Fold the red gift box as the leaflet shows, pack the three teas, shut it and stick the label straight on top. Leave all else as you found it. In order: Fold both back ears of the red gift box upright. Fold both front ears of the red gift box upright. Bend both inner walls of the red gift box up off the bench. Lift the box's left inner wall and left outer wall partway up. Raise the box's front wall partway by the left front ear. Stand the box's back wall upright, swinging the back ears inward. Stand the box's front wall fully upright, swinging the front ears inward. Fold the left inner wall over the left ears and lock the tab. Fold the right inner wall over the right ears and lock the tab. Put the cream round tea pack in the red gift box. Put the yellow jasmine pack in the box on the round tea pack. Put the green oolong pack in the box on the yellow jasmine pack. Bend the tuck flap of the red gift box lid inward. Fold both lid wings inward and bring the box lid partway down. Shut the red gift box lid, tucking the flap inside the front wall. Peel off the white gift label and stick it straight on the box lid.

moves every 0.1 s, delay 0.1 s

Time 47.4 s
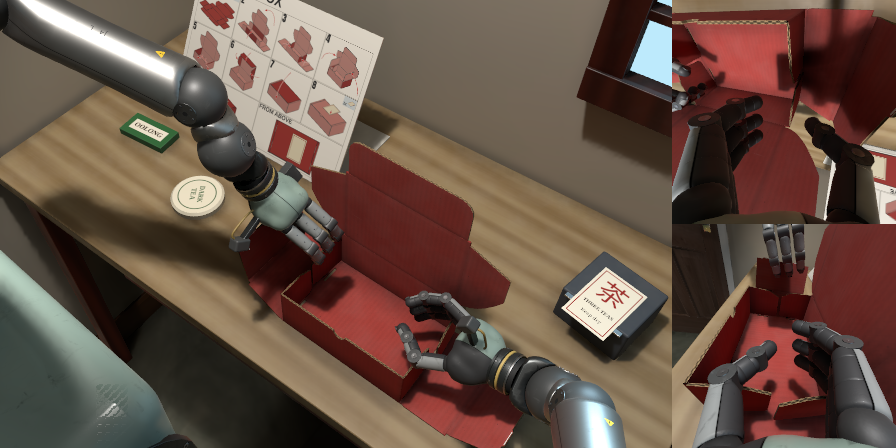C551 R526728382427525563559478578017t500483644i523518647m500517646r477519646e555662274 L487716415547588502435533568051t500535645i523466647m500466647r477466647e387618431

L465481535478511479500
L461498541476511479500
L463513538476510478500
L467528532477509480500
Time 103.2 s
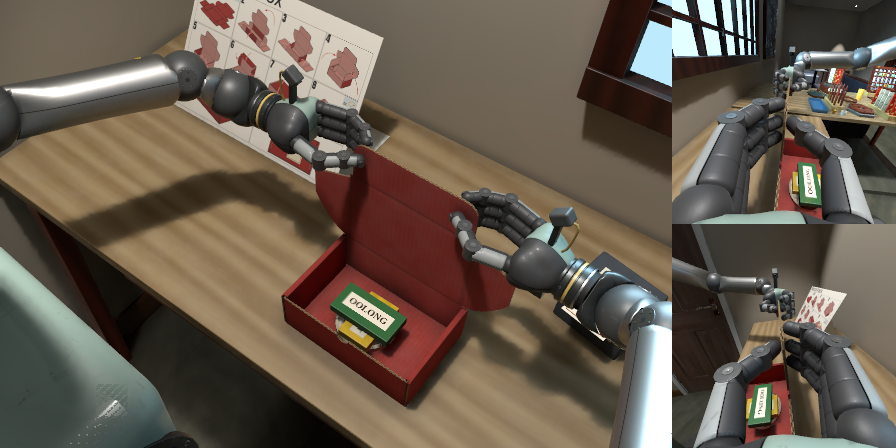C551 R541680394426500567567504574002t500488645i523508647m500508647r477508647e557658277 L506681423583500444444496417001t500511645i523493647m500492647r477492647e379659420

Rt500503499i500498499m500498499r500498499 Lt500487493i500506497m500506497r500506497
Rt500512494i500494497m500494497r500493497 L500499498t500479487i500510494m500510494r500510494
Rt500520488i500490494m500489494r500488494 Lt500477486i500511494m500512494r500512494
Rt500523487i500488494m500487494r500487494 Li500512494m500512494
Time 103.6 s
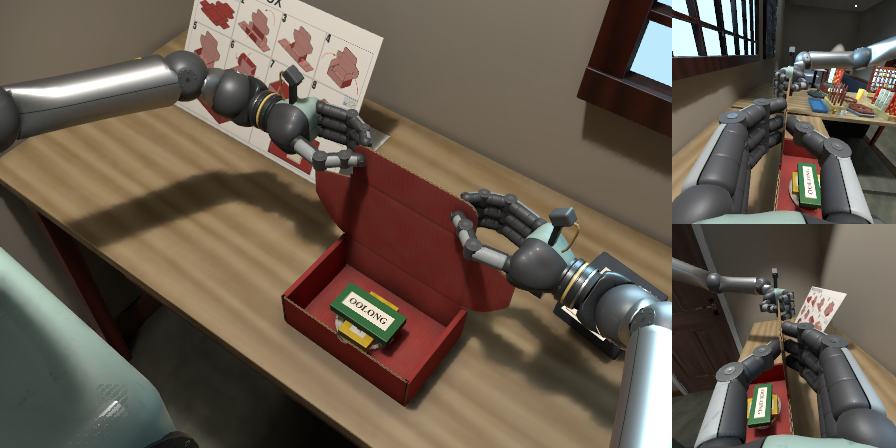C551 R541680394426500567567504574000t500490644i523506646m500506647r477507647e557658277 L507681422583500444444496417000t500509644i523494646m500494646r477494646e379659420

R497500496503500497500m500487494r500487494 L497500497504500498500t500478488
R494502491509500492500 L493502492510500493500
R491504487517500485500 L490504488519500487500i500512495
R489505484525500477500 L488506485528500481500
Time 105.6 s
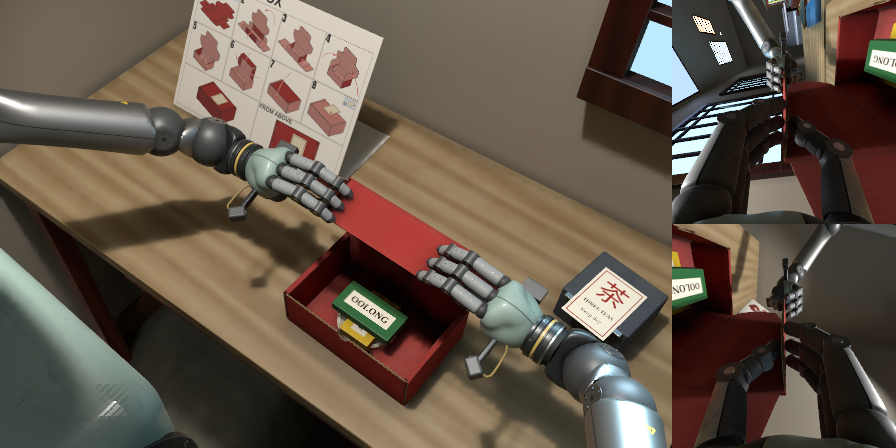C551 R532693382425500566489401488001t500489644i523508647m500508647r477508647e558656264 L498694411583500444509599513002t500512645i523493646m500493646r477493646e371655420

R502484503469501528500t500495500i500504499m500505500r500505500 L502483502466500523500t500503499i500494500m500494500r500494500e500499501
R504485504471501526500t500489500i500510500m500511500r500510500 L504484505469500522500t500509499i500490500m500490500r500490500e503501500
R508488501478500520500t500496500i500506500m500506500r500504500 L499488507475501517500t500503500i500496500m500496500r500496500e501501499
R513492494487500513500t500495501i500505501m500505500r500505500 L490493511484500511500t500505500i500495500m500496500r500495500
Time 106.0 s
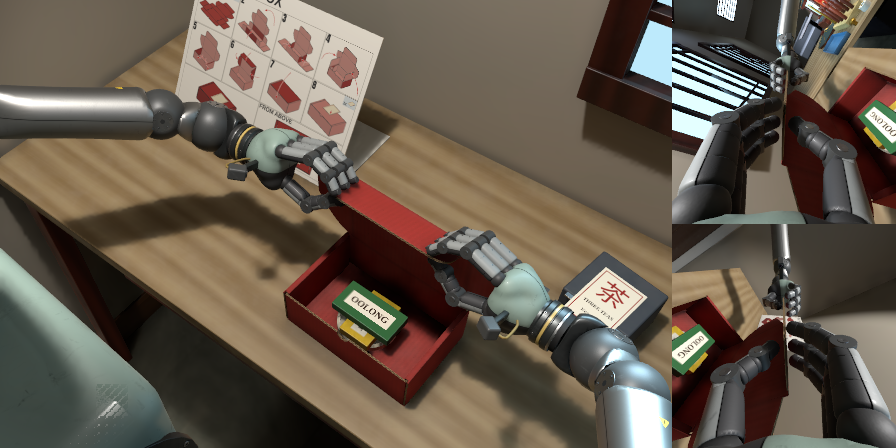C551 R534687384426500567528409532013t500483644i523514646m500514646r477514647e558656263 L499687413583500444476591465012t500516644i523487646m500487646r477486646e369655420

R519495485494500506500t500497500m500502500r500503500 L480497516493500505500m500497500
R526497478497500502500t500493500i500505500m500505500r500506500 L473498520t500506501i500493501m500493501r500494500
R522498481t500495500i500505500 L476499517
R511499490t500497500 L488499508500500500500m500496500r500496500
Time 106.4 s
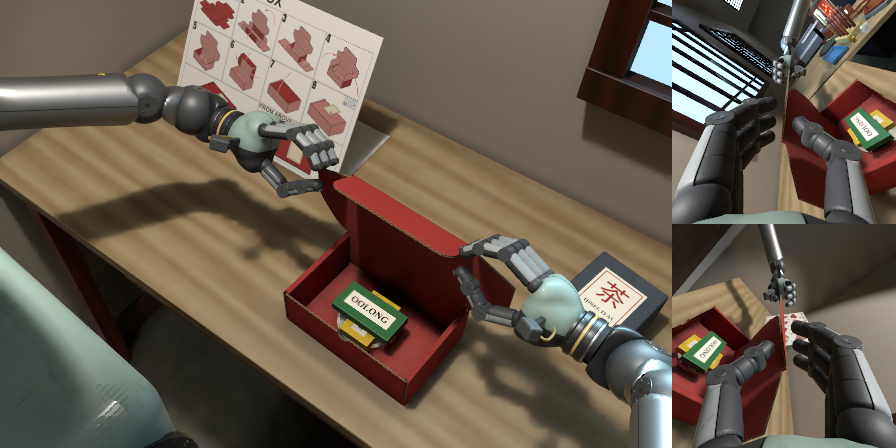C551 R543685378426501567535415540022t500479644i523518646m500519646r477519646e559654261 L490687421583500444470585456021t500520645i523482646m500482647r477482646e365653420

hold
hold
hold
hold
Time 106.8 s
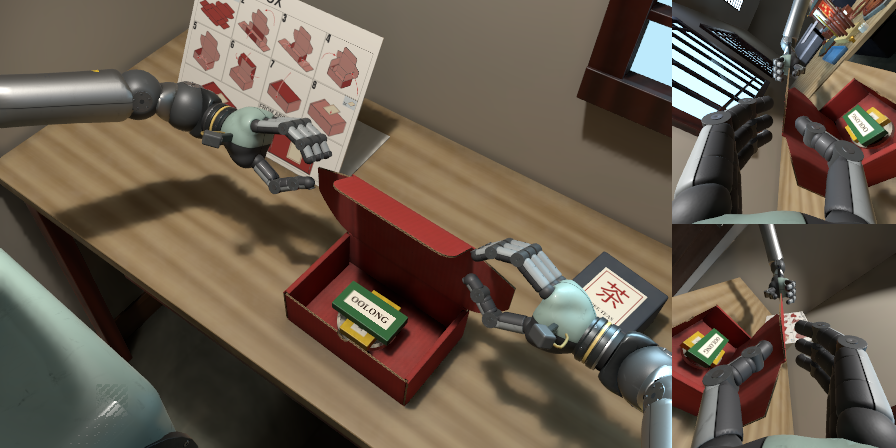C551 R545685377426501567535415540026t500477644i523521646m500521646r477521647e559653260 L489687422583500444470585456026t500523645i523479647m500479646r477479647e363652420

R500499499504500490500 L499499501510500499500
R503499500507499479500 L499499503522500497500
R505497500510499467500 L500498505535501496500
R506497500513499458500 L500498506544501496500
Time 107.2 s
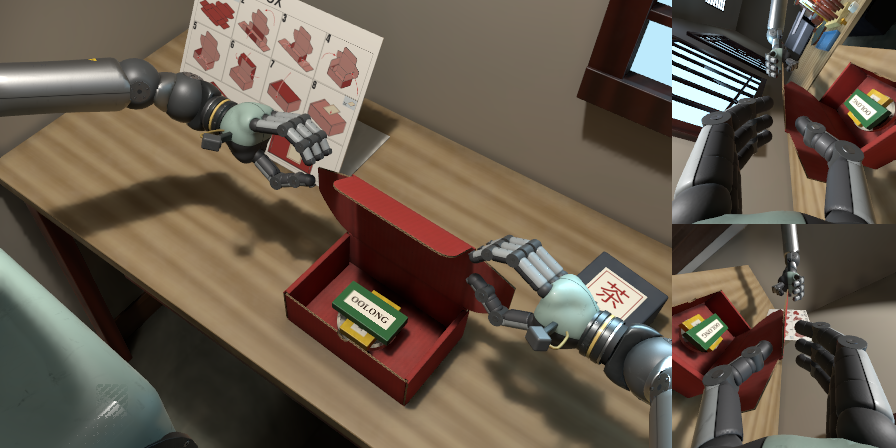C551 R546685377426511567516407534026t500477644i523521646m500521646r477521647e561649260 L489687423583510445472593476026t500523645i523479647m500479646r477479647e363649421

R507497500514496454500 L500497507548505497500
R506497500512491455500 L500498506547510498500
R505498503508483457500 L503498506544517501500
R504499504504476458500 L504500505542523505500e534465515
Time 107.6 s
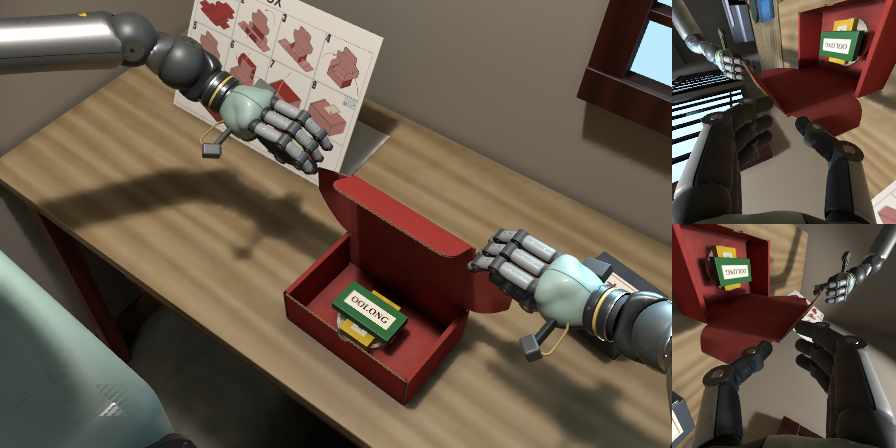C551 R549685377438544565452413512026t500477644i523521646m500521646r477521647e564635257 L489687426578543455478587545026t500523645i523479647m500479646r477479647e362635425

R504499505502474458500 L506500506542526507500e540460513
R503499504501473458500 L505500504541528507500
R501499504500469461500 L504499502538531507500
R500499505498465465500e493461550 L505499502534535509500
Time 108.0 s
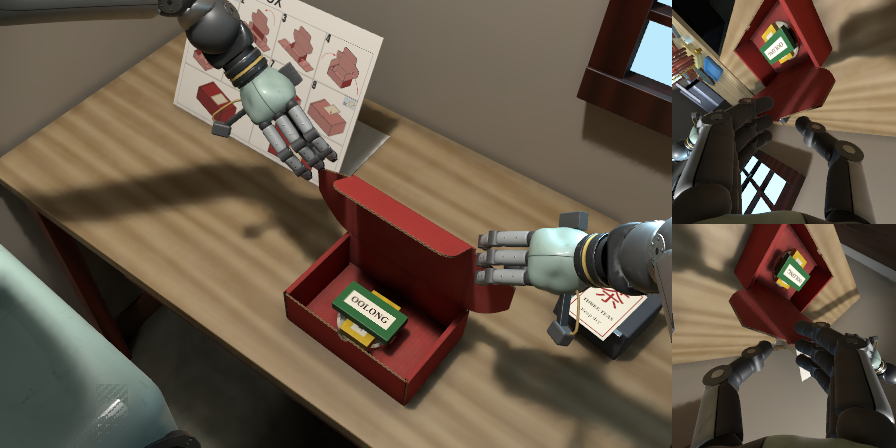C551 R551687379454576545411458481026t500477644i523521646m500521646r477521647e566619270 L491688429555575464501542591026t500523645i523479647m500479646r477479647e377620430

R500501507496463469500e487461555 L507502503530537511500
R501504508494463472500 L509505503527537512500
R499513508494467476500 L510513500523533511500
R495522507495476482500 L509521497517525508500
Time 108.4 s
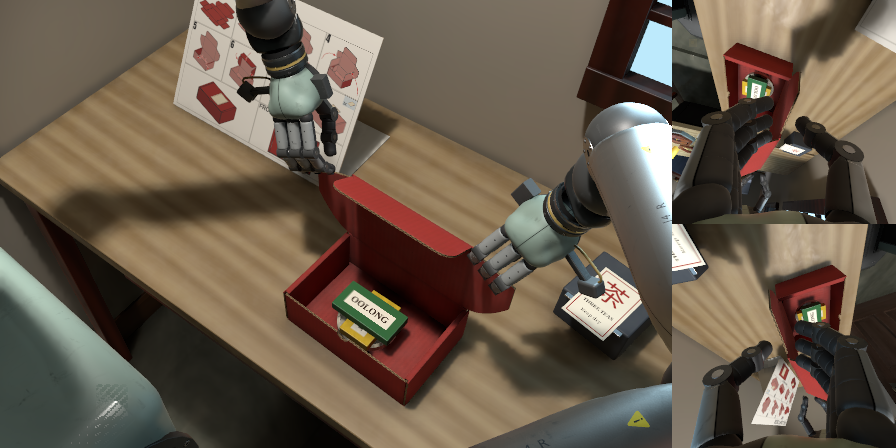C551 R553689382475595520425494434026t500477644i523521646m500521646r477521647e561603292 L494690431525595479549506587026t500523645i523479647m500479646r477479647e400604428

R493531505498487490500 L507531495509514505500
R494535503 L504535495
R497530501500500500500 L502531496
R498520500500500500500 L500521499e506510500
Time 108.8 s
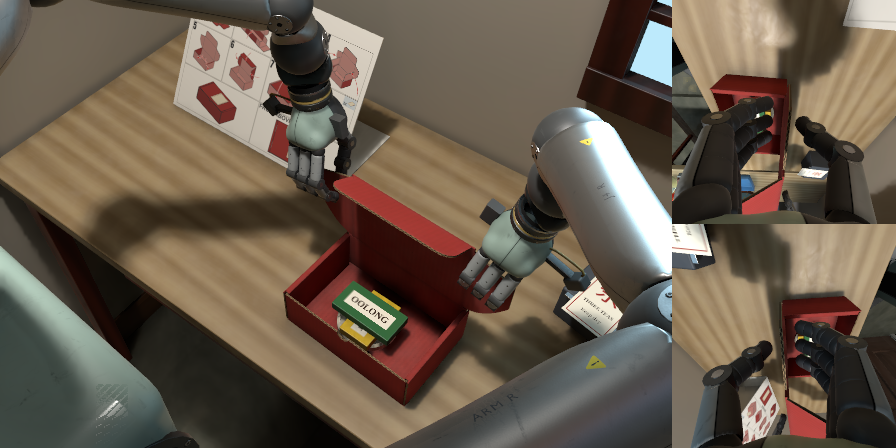C551 R551703384484598513437500423026t500477644i523521646m500521646r477521647e557605303 L496704430515598486564501577026t500523645i523479647m500479646r477479647e414605426

R499509499 L499509499
hold
L499499498
hold
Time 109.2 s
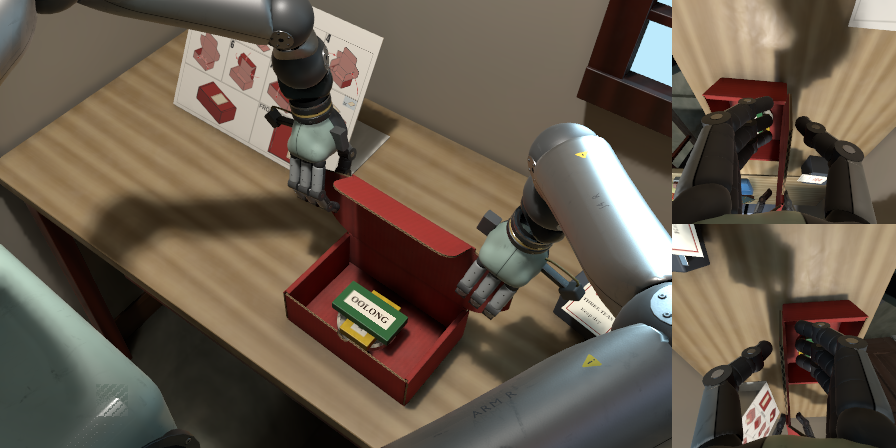C551 R551707384484598513437500423026t500477644i523521646m500521646r477521647e557608304 L496708430516598486563500577026t500523645i523479647m500479646r477479647e415608426

R499499500
hold
R499500500
hold
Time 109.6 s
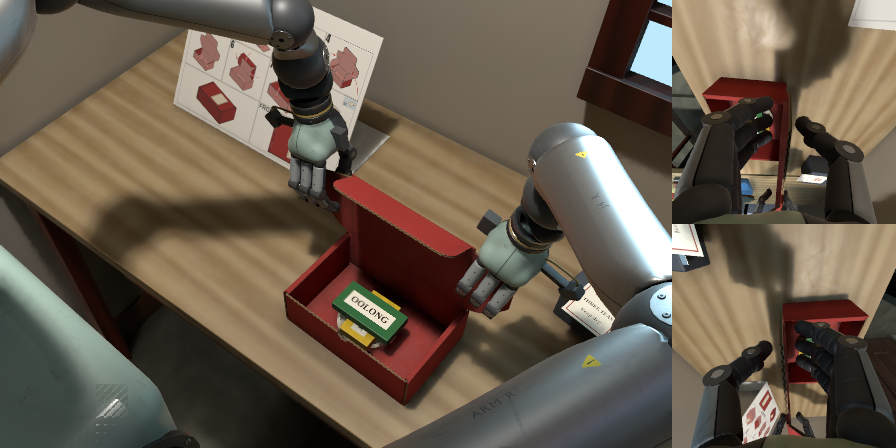C551 R551707384484598513437500423026t500477644i523521646m500521646r477521647e557608304 L496708430516598486563500577026t500523645i523479647m500479646r477479647e415608426

R499499500
hold
R499499499
hold
Rt500502500i500497500m500497500r500497500 Lt500496500i500504500m500503500r500503500
Rt500504500i500495500m500495500r500495500 Lt500494500i500505500m500504500r500505500
Li500506500m500504500
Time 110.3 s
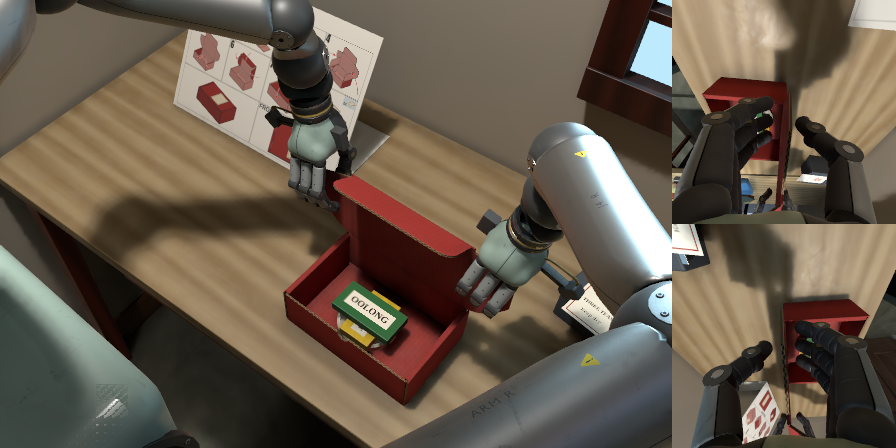C551 R551707384484598513437500423026t500477644i523521646m500520646r477520647e557608304 L496708430516598486563500577025t500522645i523480647m500480646r477479647e415608426

Rt500504500i500495500m500495500r500495500 Lt500494500i500506500m500504500r500505500
Rt500504500i500495500m500495500r500495500 Lt500494500i500506500m500504500r500505500
Ri500495500m500495500r500495500 Lt500494500i500506500m500504500r500505500
Rt500504501i500495500m500495500r500495500 Lt500494500i500506500m500504500r500505500
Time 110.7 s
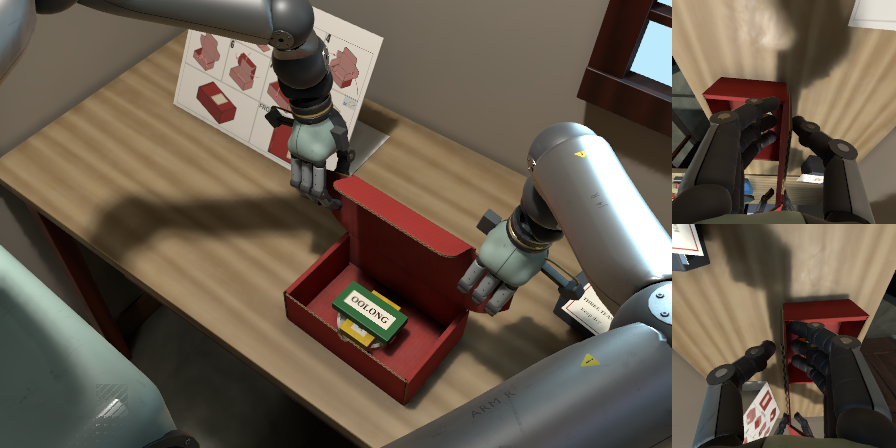C551 R551707384484598513437500423015t500482644i523515647m500515647r477515647e557608304 L496708430516598486563500577014t500516645i523487647m500484646r477485647e415608426

Rt500504501i500495500m500495500r500495500 Lt500499500i500506500m500504500r500505500
Rt500504500i500495500m500495500r500495500 Li500506499m500504500r500505500
Rt500505500i500495500m500495500r500495500 Lm500505500r500505500
Rt500505500i500495500m500495500r500495500 Li500503500m500505500r500505500
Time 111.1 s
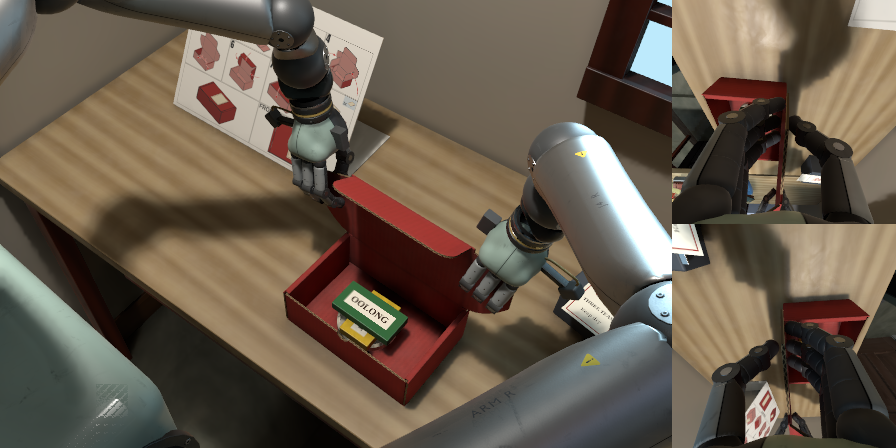C551 R551707384484598513437500423006t500486645i523509647m500509647r477509647e557608304 L496708430516598487563500577006t500513646i523493647m500489646r477491647e415608426

Rt500505500i500496500 Li500501500m500505500
Rt500501500i500499500m500499500r500499500 Lt500497499m500499500r500501500
Rt500509495i500495497m500495497r500495497 Lt500488495i500505497m500503498r500504497
Rt500518490i500490495m500490495r500490495 Lt500480490i500510495m500507496r500508495
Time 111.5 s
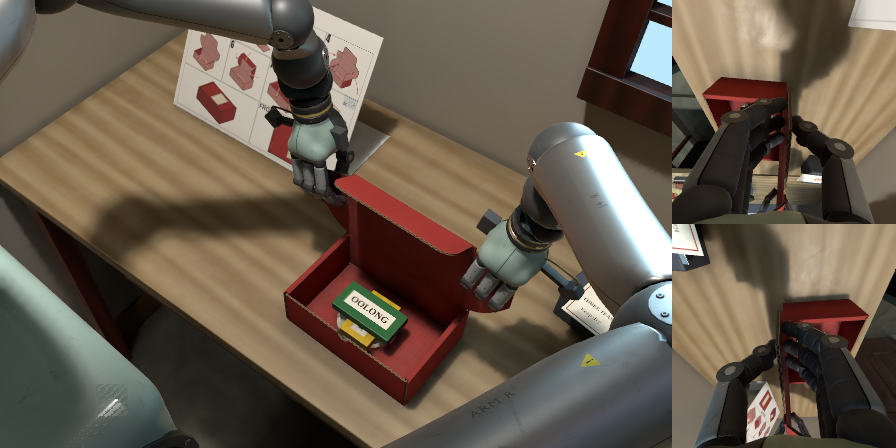C551 R551706384484598513437500423000t500488646i523506647m500506647r477507647e557608304 L496708430516598487563500577003t500514646i523495647m500494647r477495647e415608426

Rt500524486i500487493m500487493r500486493 Lt500475486i500514493m500511495r500512494
R498499498500504500500i500488494 L498499498501496500500t500477487
R496499496500512500500m500487494 L497498496501489500500
R494498494498522501500 L496498493498478501500r500513494
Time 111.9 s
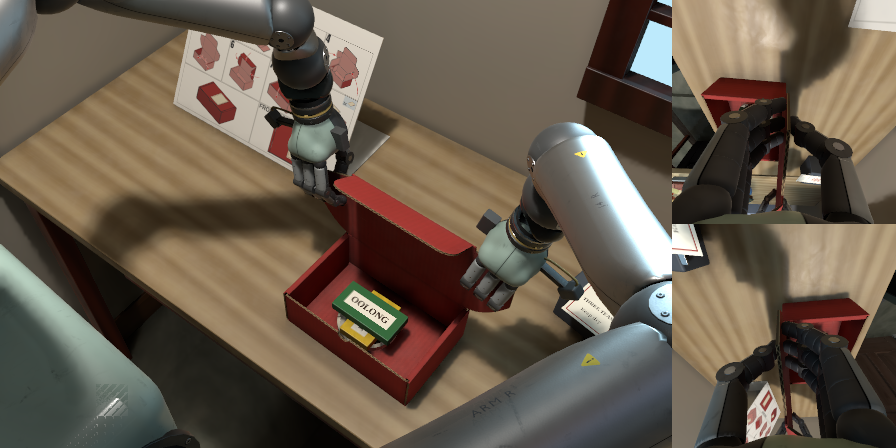C551 R551707384484598514435500424000t500490644i523505646m500505646r477505646e557608304 L496708430516598487561500579000t500510644i523495646m500495645r477495646e415608426

R492498493496532505500 L495498491494468503500
R489500493495539510500e504512493 L495499489489461504500
R488501494495542514500e505514490 L496500487485458502500
R487500495497543517500 L497500486483457499500
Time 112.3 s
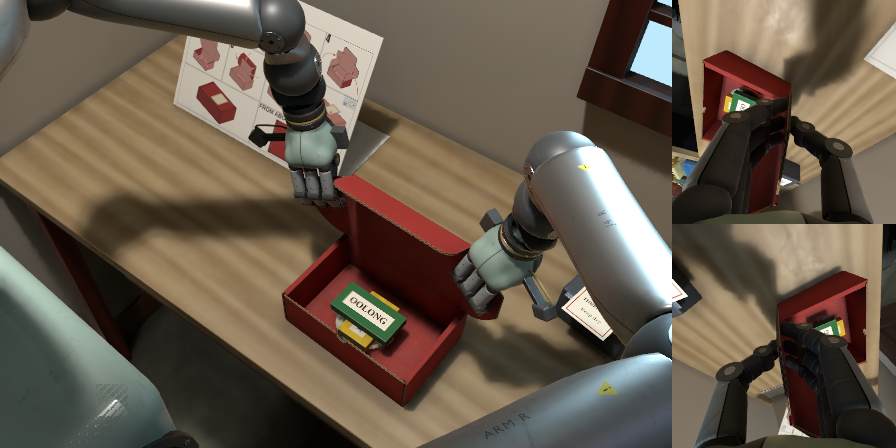C551 R548707382483597516409491460000t500490644i523504646m500505646r477506647e560611300 L495708426518597486521510597000t500510644i523497646m500495645r477494646e411612428

R486501496501543519500 L498500486482457496500
R485502497505542518500t500522488r500485493 L500501486483458493500i500510495r500516492e462526504
R485502498508541515500e508526458 L501502486487459490500e460524503
R485504498510536509500 L501503486494463488500t500480490m500511495r500518491e463521500
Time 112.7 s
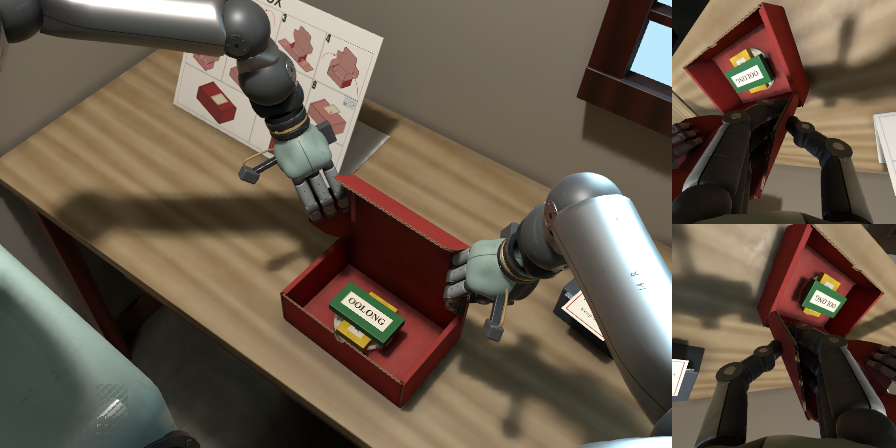C551 R542707381473591531409465521000t500491644i523504646m500506646r477507647e564621286 L495708420535591479461535585000t500509644i523497646m500494646r477492647e396622430

R485505498511532502500t500521489i500489495m500486493r500483491 L500504486500467488500e471520498
R485508495513523496500 L497507486506477488500
R486511492517513491500t500520489r500484492 L494510486512487485500
R488514489518506487500 L492512486516495483500
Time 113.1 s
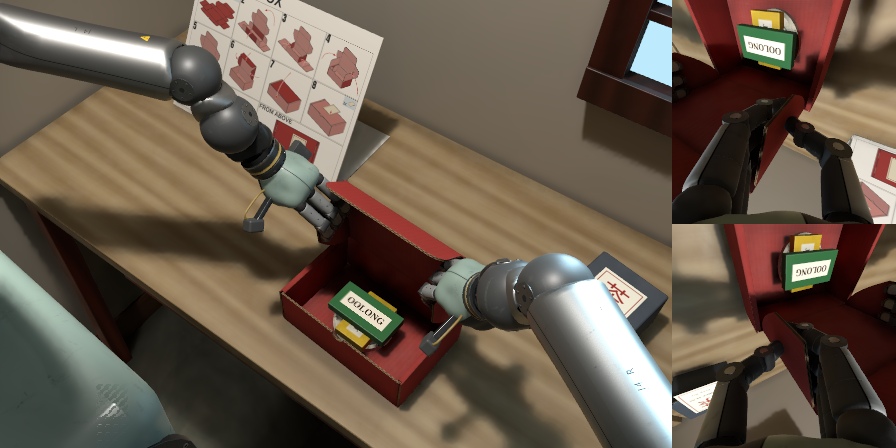C551 R537708380489582555428455552000t500491643i523505646m500506647r477507647e566629271 L495710415556583500434545560000t500509643i523497646m500494646r477492648e383630430

R488517488519501485500 L490514486518500483500
R490518489519499484500 L490515488519503484500i500512494m500512494r500518490e469535485
R493519490517498484500e487536475 L492515490519503485500e474542481
R494521491516497484500e483542479 L492516492520503486500e481544479
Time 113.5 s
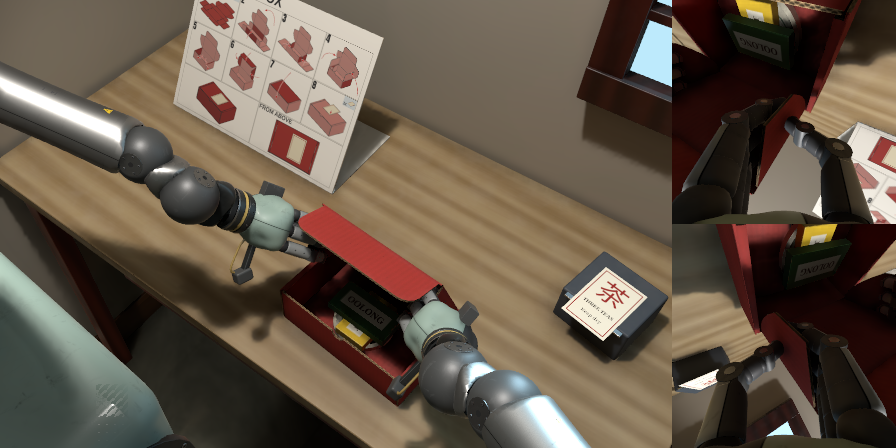C551 R532713375506564576420457542000t500492643i523505646m500506647r477507647e563640256 L492715410573565521442543569000t500509644i523495647m500494646r477494647e370643425

R496522492516498483500e481544487 L493517494520503486500e492542479
R497524493518499482500e480544498 L494518496521502485500
R498528494520499481500t500519490i500487494m500484492e478546507 L495522497523501483500
R498527494519500482500 L496521497523501484500
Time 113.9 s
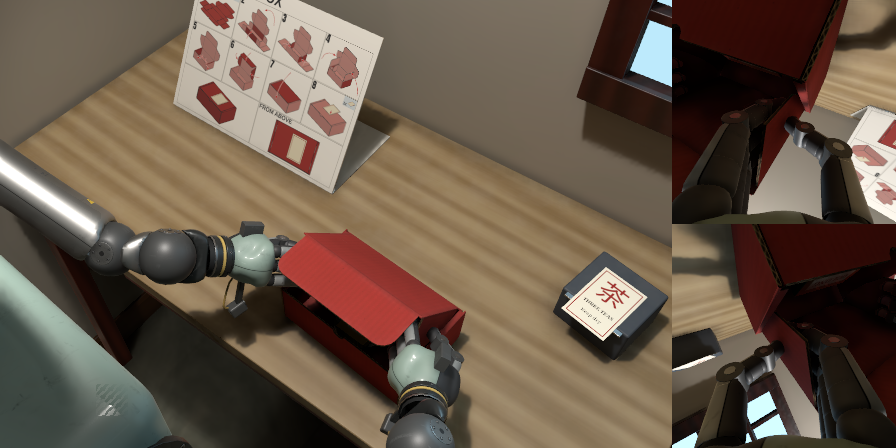C551 R530720372516541590410469530000t500492643i523505646m500506647r477508647e556657250 L489723407584542533452532582000t500509644i523496647m500494646r477493647e366660417

R499517495511501489500t500518491i500488494r500481490 L497511498515501490500
L499503498t500482491i500514493m500513493
R500509497499500499500t500520489m500485493r500483492 L499502499502500499500
R500508497
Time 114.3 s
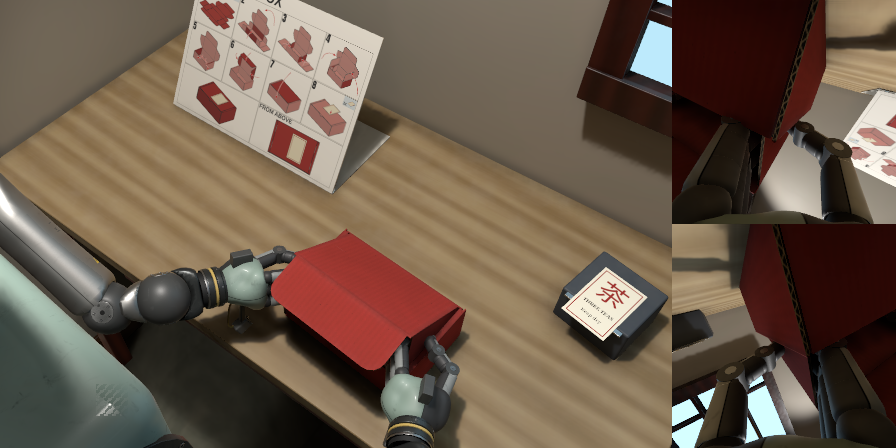C551 R530725372521520596406478525000t500493643i523505646m500507647r477509648e550668252 L488728407589523539456522587000t500509643i523495646m500494646r477493647e369671410

L500501499
hold
Rt500513494i500492496m500490496r500488495 Lt500488495i500509496m500509496r500512494
R500505497t500503499i500498499m500498499r500497499 L500498499t500497499i500502499m500502499r500503499
R499503497t500499500i500501500m500501500r500501500 L500496499t500501500i500499500m500499500r500499500
